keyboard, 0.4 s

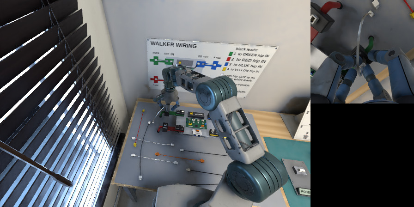R 78 695 584, 0 100 1, 15 -1 99, 2, tips 0 -13 157, 28 0 160, 0 8 157, -29 0 159. Base. Camera 804, 0 75 67, 100 0 0

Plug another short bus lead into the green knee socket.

> r9 x2
